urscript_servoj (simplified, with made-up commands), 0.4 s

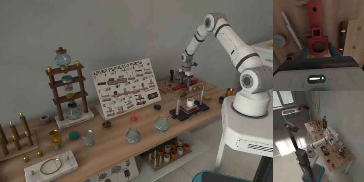R joints 54 55 88 -4 36 80, 411 -489 19, -3 -3 -100, -77 64 0, 67. Torso joints 539. Base. Camera 308 952 717, 29 -83 -47, -95 -32 -2
servoj([0.9338, 0.9676, 1.5435, -0.0703, 0.6217, 1.3909])
rq_move(100)
set_torso([0.539])
set_base([0.000, 0.000, 0.0000])

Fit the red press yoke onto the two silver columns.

servoj([0.9328, 0.9313, 1.5597, -0.0685, 0.6410, 1.3897])
rq_move(119)
